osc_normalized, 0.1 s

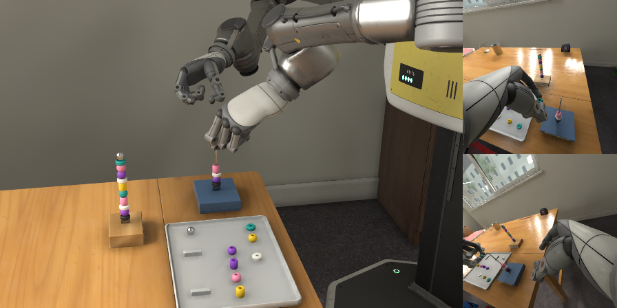R 471 -322 140, 33 78 -53, 92 -39 0, 15, tips 16 29 122, 18 73 123, 7 47 80, -11 44 71. L 556 -100 140, 7 -46 -89, -99 -16 0, 1, tips 18 -38 122, 19 -64 124, 7 -47 70, -11 -45 62. Base. Camera 1131 807 617, -50 -76 -42, -84 55 0

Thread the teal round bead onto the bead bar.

[0.000, 0.000, 0.000, 0.000, 0.000, 0.000, 0.70, 0.000, 0.000, 0.000, 0.000, 0.000, 0.000, 0.000, 0.000, 0.000, 0.000, 0.000, 0.000, -0.019, -0.034, 0.037, 0.000, 0.000, 0.000, 1.00, 0.000, 0.000, 0.000, 0.000, 0.000, 0.000, 0.000, -0.006, -0.005, 0.000, 0.000, 0.000, 0.000, 0.000, 0.000]
